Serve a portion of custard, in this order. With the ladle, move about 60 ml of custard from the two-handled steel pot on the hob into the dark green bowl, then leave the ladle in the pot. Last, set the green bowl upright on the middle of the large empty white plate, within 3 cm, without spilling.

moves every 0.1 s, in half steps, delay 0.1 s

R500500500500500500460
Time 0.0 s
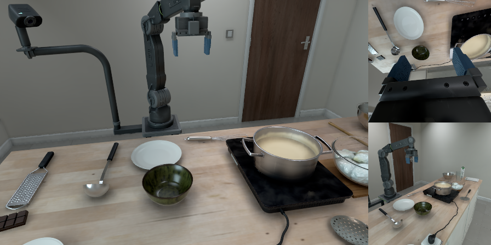C527 R506533447500600500599500516094

R494506499500500500460
R487514499502500499460
R473526499503502501500
R457542497504502502500
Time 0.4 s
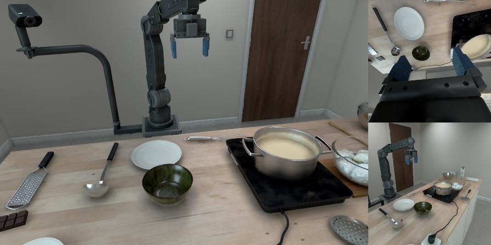C527 R504535447500600501599500516091

R438560494506502501460
R423576494507502500500
R413584493508504502500
R411588492508504502500
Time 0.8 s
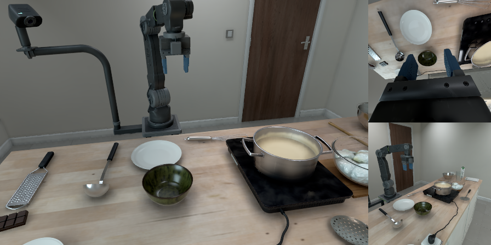C527 R490549445500600505599499514055

R410590491508502502500
R410588491508502502500
R410588491509504503500
R409590494509504503500
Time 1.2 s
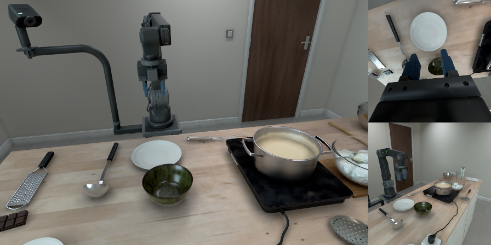C527 R471568443500599512599499512047

R409590494508502502500
R410588491508502502500
R411586490507504503500
R412586491507504503500
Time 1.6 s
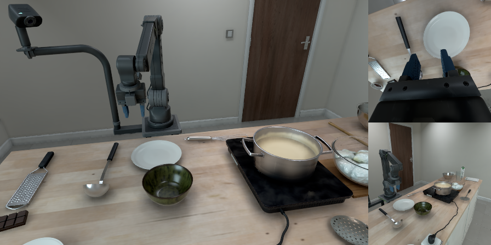C527 R452587441499598519600499509047

R415584492507502503500
R418582492507502503500
R425572492506502501500
R438560494504500502500
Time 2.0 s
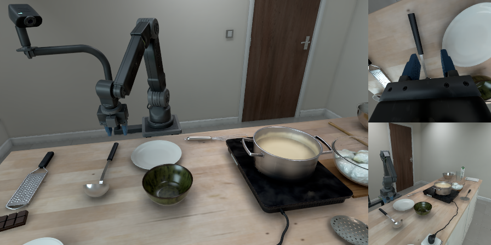C527 R434605440499597524600499507047

R455544494502500503500
R471530496
R483516497501500502500
hold
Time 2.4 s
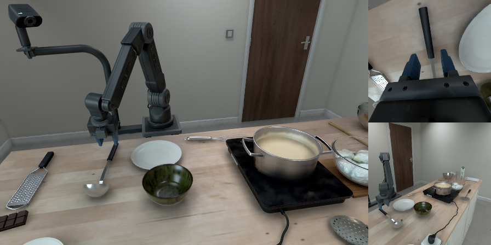C527 R425613439498597525600500507047

R499500498500500500500
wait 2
R500504500
R500512500
R501526502
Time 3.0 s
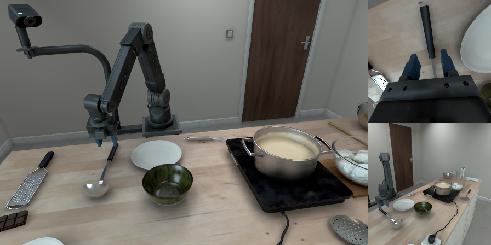C527 R425614439498597526600500507047

R501540502
R501546502
R501548502
R503542501
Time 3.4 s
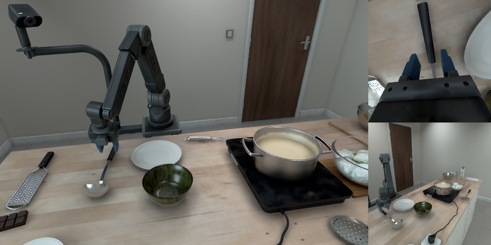C527 R425621439498597526600500507047

R503534501
R500526500
R500516500
R500508500
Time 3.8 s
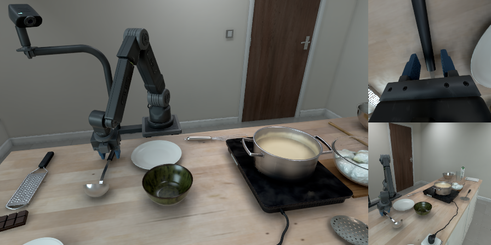C527 R425629439498597526600500507047

hold
hold
R500500500500500500460
R500500500500500500460
R500500500500500500460
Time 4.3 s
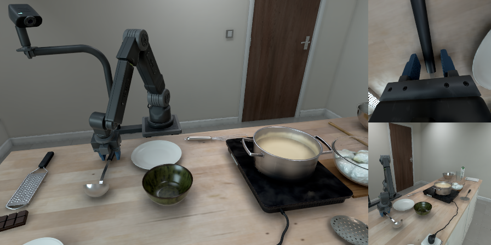C527 R425630439498597526600500507047

R500500500500500500460
R500500500500500500465
hold
hold
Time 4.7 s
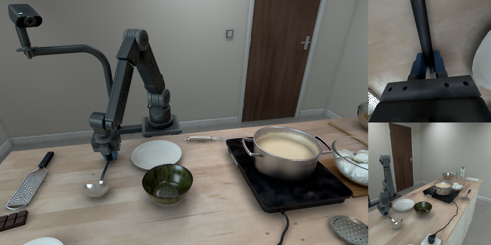C527 R425630439498597526600500507017

hold
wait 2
R500494500
R500484500
R499466498
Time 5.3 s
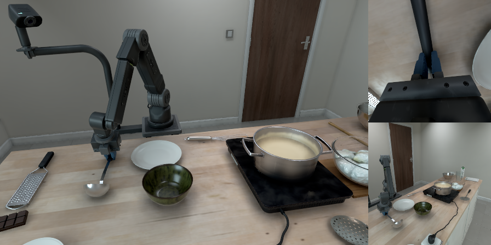C527 R425630439498597526600500506012

R502448496500498500500
R513432487501488502500
R526424478504476502500
R542424462507462503500
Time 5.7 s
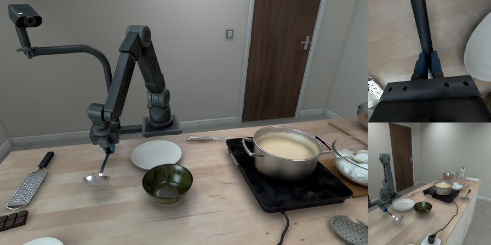C527 R426620438497596527599500510012

R556428450507452503500
R565434442508444504500
R567436438511438505500
R570438436511438505500
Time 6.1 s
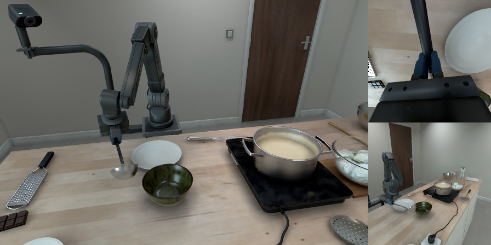C527 R438604429484594529590502543012

R573438437509440506500
R580440439508440509500
R585442440506440513500
R591444442504442514500
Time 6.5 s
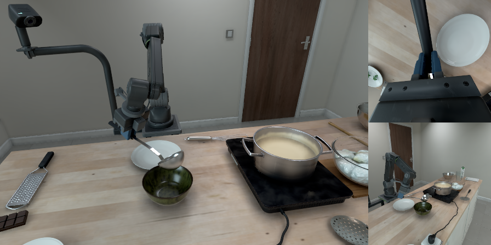C527 R454590415466591525561501579012

R595444441506442516500
R598444441505442518500
R599446443502444518500
R600448448502444518500
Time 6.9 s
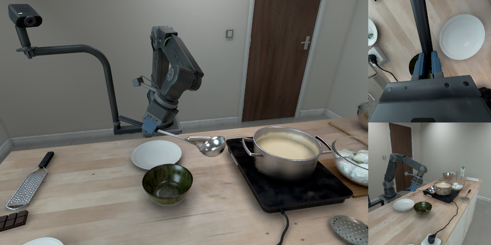C527 R474578403447584509521502598012

R602450451502446518500
R605456459498448518500
R608462466494450516500
R611468476491452516500
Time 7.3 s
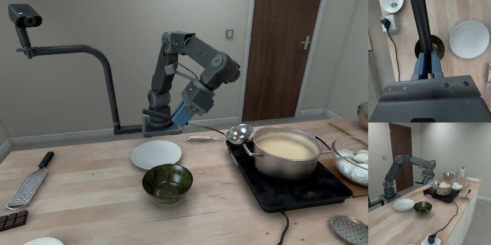C527 R497567393436576486480501598012

R613472482488454515500
R614472484487454516500
R615472485488454515500
R617474484490454517500
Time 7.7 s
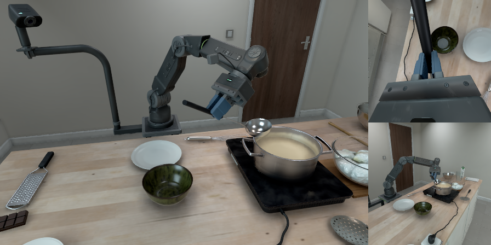C527 R521561389437565458447504585012

R615474485488454515500
R606474486488458515500
R591476489492464513500
R567484491494474509500
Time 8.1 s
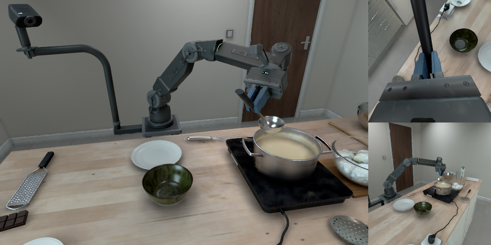C527 R545555386448553434422502563012

R542490494495482503500
R519496497
R504498499500498500500
hold
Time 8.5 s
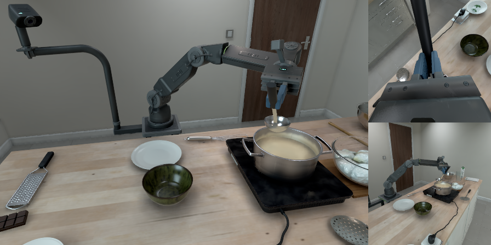C527 R556553385456549425414500551012

hold
hold
R503504501499500503500
R509508503498500508500
R517514508494500516500
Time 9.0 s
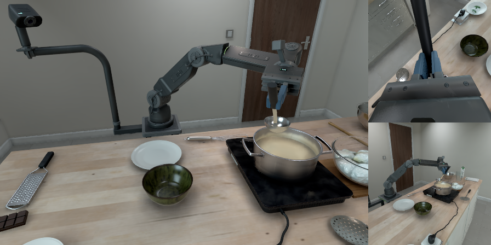C527 R556553385455548425414499551012

R524520510490500521500
R531528513490500524500
R532536512490500524500
R526540509492500520500
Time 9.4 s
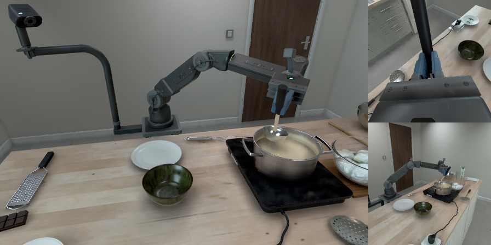C527 R562558387448534422415489551012

R516542506494500513500
R507540503
R503536501499500503500
R500528500
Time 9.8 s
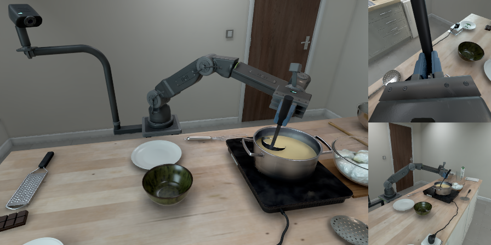C527 R565567388446527420416484552012

R500520500
R500506500
R500496500
R500484500
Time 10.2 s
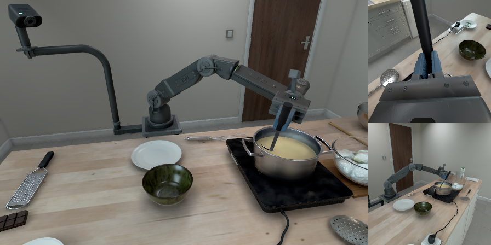C527 R565570388446526420416484552012

R500474500
R500464500
R500458500
R500458500
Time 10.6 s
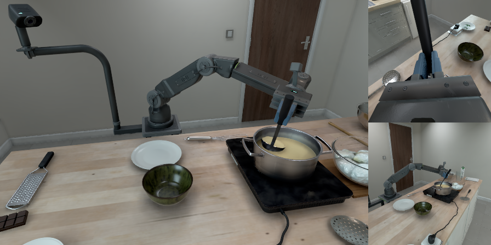C527 R565564388446526420416484552012

R500462500
R500472500
R500482500
hold
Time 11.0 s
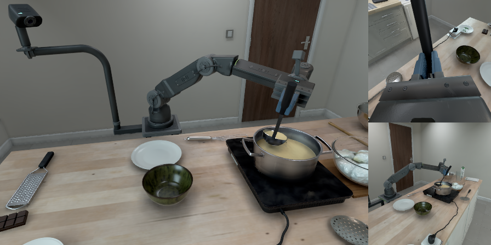C527 R565557388445526420416484552012

hold
R497498499503500498500
R493496497504500495500
R487492494505500489500
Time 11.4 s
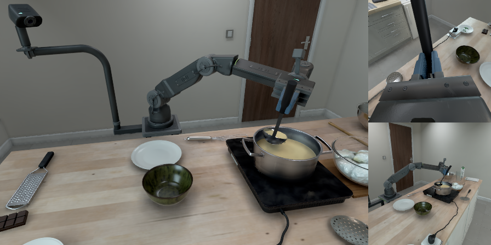C527 R564556388446527421416484552012

R481492493507500486500
R476488490508500480500
R473488489510500476500
R474488491512500478500
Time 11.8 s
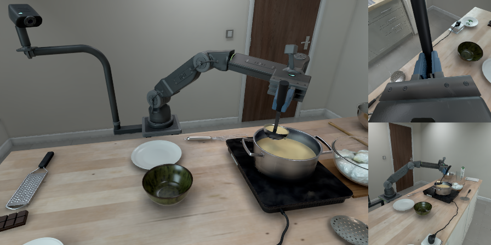C527 R560554386450538422415492551012

R479490490509500482500
R486494493506500487500
R491496497503500491500
hold
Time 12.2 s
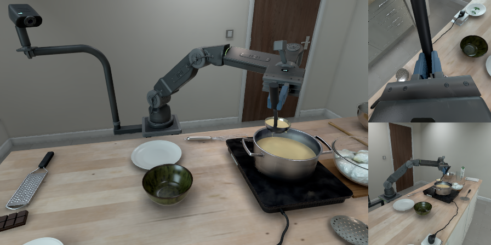C527 R556553384455548425414499551012

hold
R500502500502500499500
hold
hold
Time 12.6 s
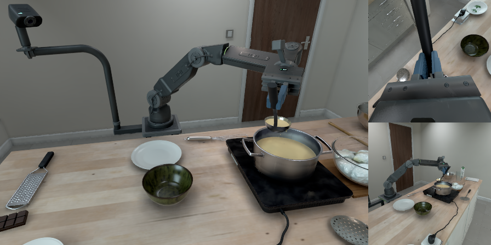C527 R556553384455549425414500551012

hold
hold
hold
hold
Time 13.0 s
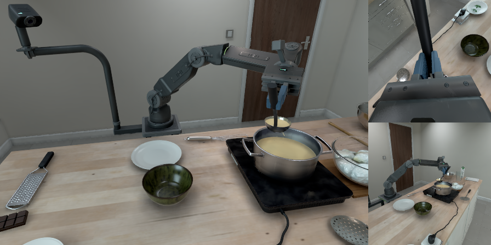C527 R556553384455549425414500551012

hold
hold
hold
hold
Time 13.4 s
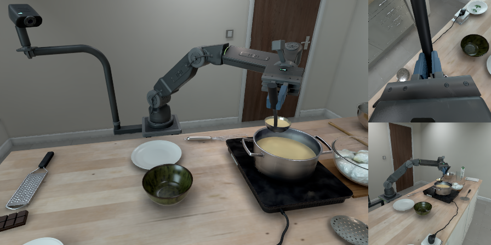C527 R556553384455549425414500551012

R494498499
R486500497
R476500492
R466498489
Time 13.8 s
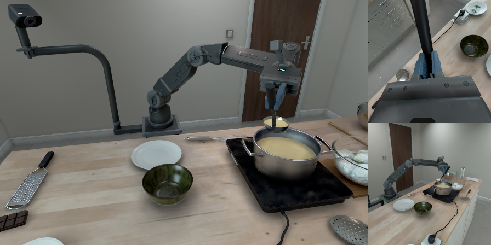C527 R554553384455549425414500551012

R451498485
R439498481
R428498476
R420498474
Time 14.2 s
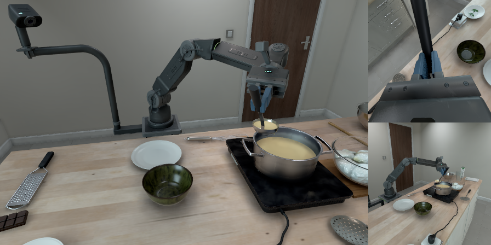C527 R543553380455548425414500551012

R415500473
R412502473
R413504474
R416508475
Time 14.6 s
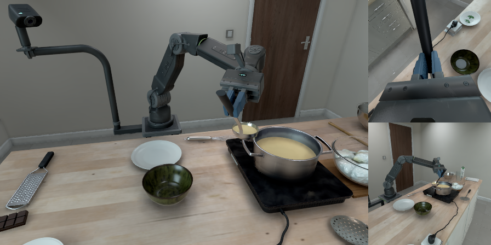C527 R524553373456549425414500551012

R417512476
R418516478502500499500
R421520479
R422524480
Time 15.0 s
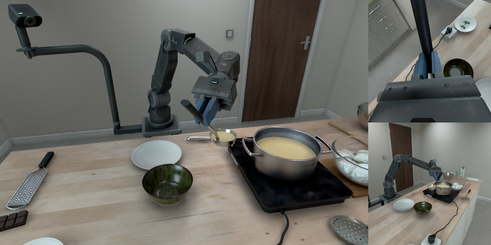C527 R506556368456549425414500551012

R423526479
R425528481
R423530482
R423528482
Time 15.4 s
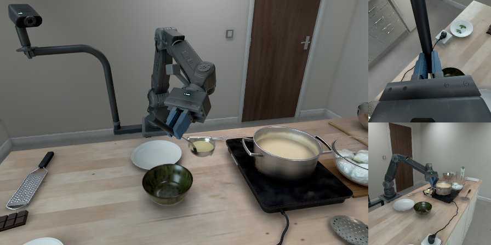C527 R490562363456549425414500551012

R425528481
R428528483
R434524484
R445520486
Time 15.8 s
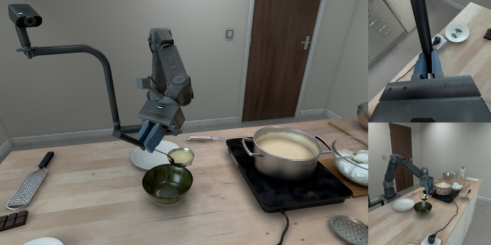C527 R474568359456549425414500551012

R454516490
R466514492
R475510495
R484506498
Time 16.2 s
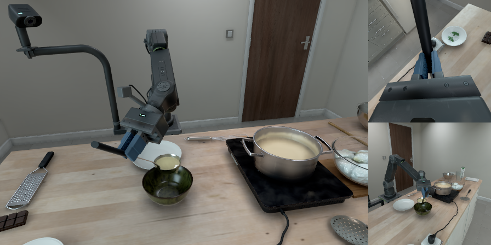C527 R465571356456549425414500551012

R494502499
hold
R500500500
hold
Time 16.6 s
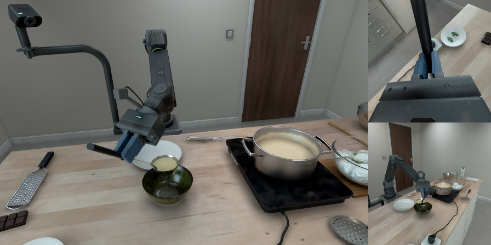C527 R464572356456549425414500551012

hold
hold
R503502498504500502500
R506506494508500504500
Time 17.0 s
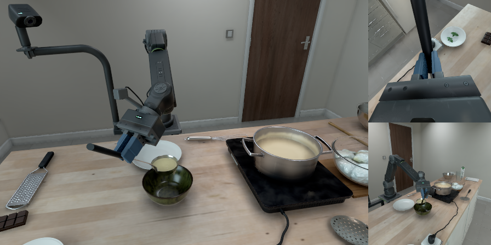C527 R464572356455549425414500551012

R511512488514500510500
R515516483519500514500
R517524479524500518500
R520526477526500521500
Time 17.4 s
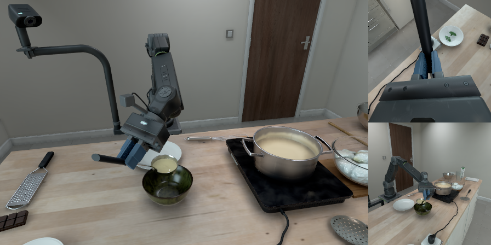C527 R466575353451553430414487550012

R520530477526500521500
R519532478526500521500
R515534480529500522500
R515536480529500522500
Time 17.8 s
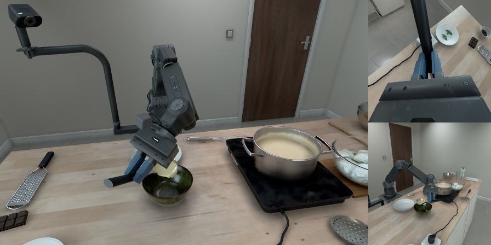C527 R470581348442556441419464545012

R515538483526500521500
R513540484526500521500
R513538487525500519500
R511534491524500518500
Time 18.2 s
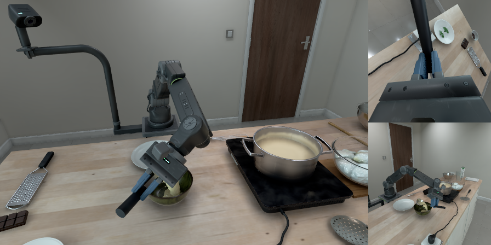C527 R473590344433557452426443536012

R506526494517500515500
R504518495511500509500
hold
R502502499503500501500
